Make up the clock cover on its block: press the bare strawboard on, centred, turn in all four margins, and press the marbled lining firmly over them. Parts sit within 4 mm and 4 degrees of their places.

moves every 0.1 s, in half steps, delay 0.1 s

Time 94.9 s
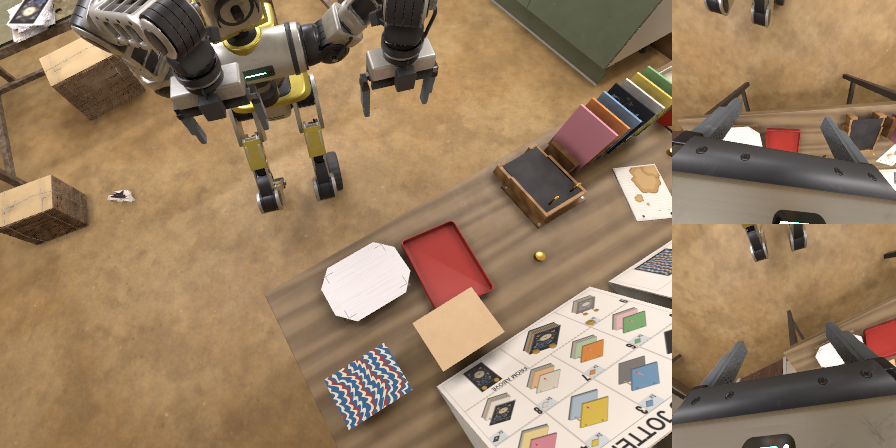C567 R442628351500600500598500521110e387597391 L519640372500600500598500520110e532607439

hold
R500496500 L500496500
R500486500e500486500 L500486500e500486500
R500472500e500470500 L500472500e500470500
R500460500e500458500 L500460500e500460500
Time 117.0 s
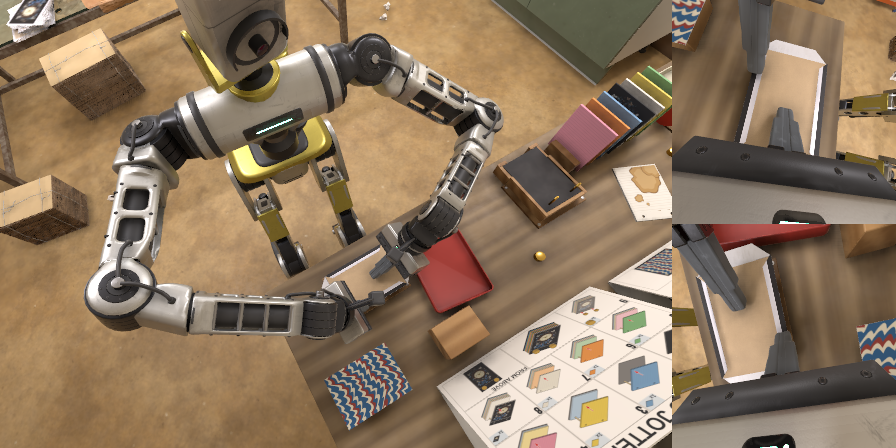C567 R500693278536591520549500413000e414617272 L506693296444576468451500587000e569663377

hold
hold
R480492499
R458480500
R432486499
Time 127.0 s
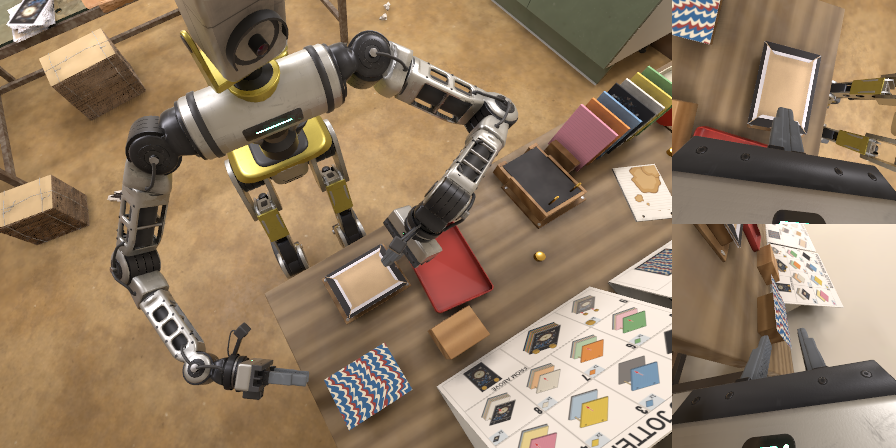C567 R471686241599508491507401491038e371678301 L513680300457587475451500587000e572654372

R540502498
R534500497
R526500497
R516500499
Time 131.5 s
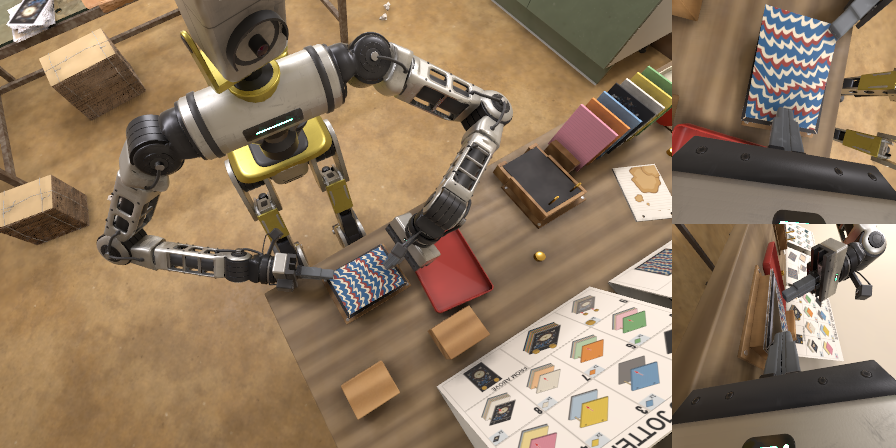C567 R483689295599511491512401506000e358678315 L515692301457587475451500587000e572658377

L500506500
hold
hold
L500502500
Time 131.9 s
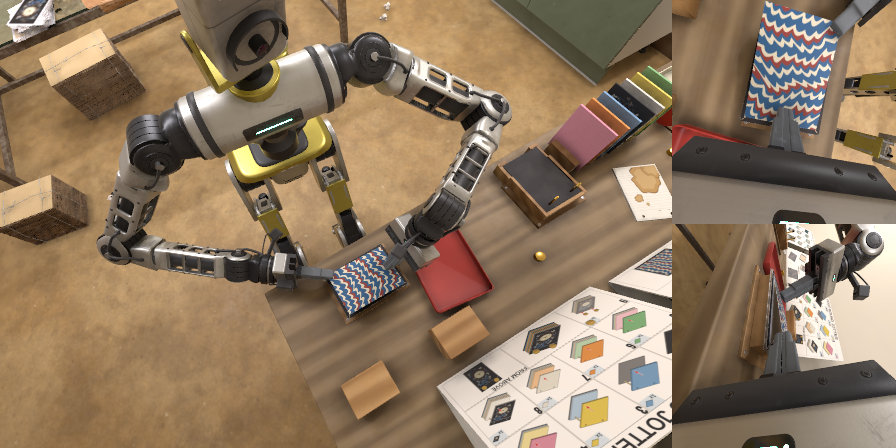C567 R483689295599511491512401507000e358678315 L514693301457587475451500587000e572658377

hold
hold
R500500500500500500514
hold
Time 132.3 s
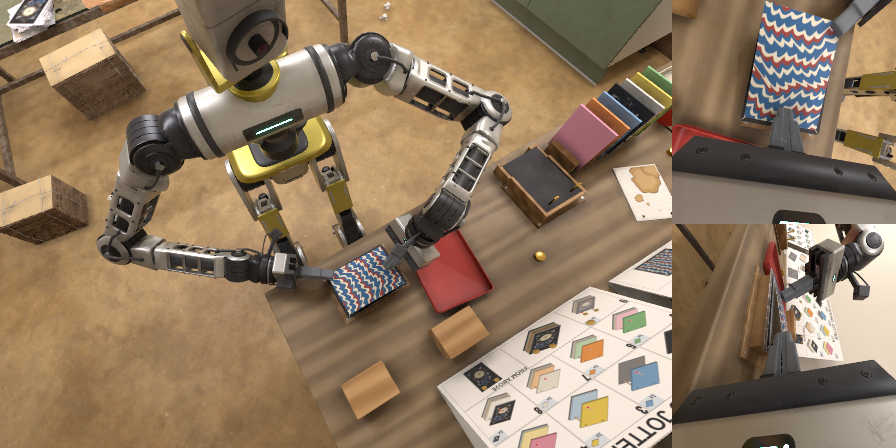C567 R483689295599511491512401507000e358678315 L514693301457587475451500587000e572658377

hold
hold
hold
R498500500
R494500500
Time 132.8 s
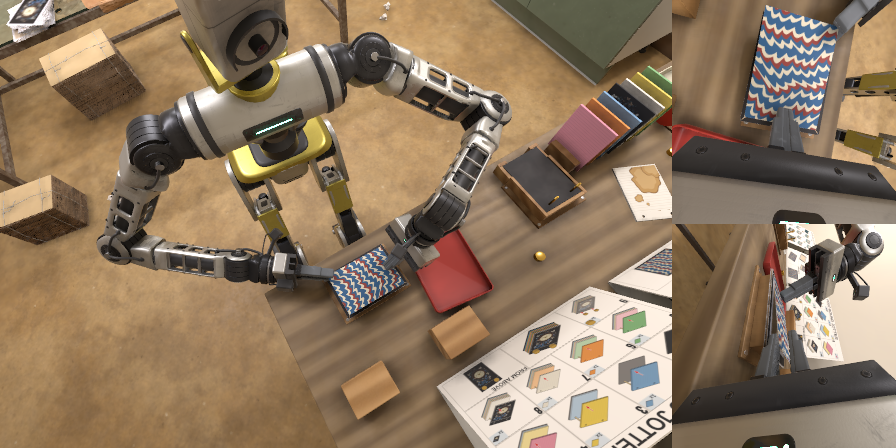C567 R483689295599511491512401507014e358678315 L514693301457587475451500587000e572658377

R488498501
R486498503
R484496503e484456459
R476496501e480430441
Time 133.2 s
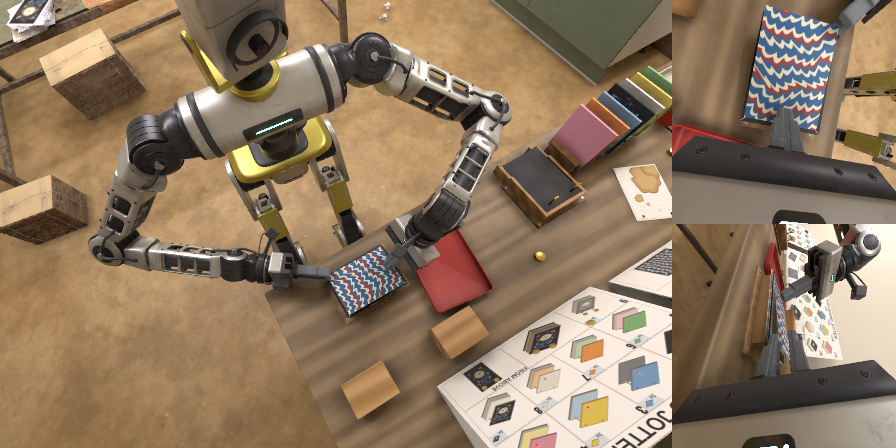C567 R481689296599511492512401507014e356675313 L514693301457587475451500587000e572658377

R462494492
R454488488 L498500500502500498500
R449480480 L496494498504500490500
R449478476 L492488496509500482500
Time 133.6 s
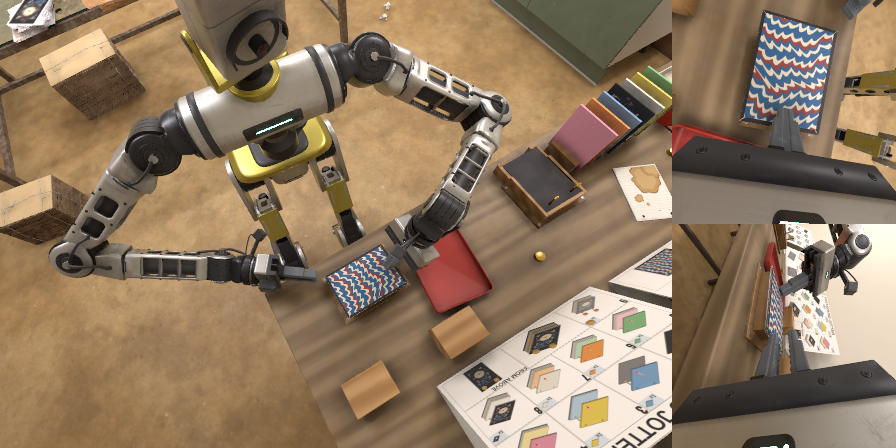C567 R472687294599511491512401507014e351659303 L514693301458587476451500587000e571658377

R455480476 L484488491515500475500
R465484480 L477494485517500471500
R481490487 L465498478517500467500
L459502474519500467500
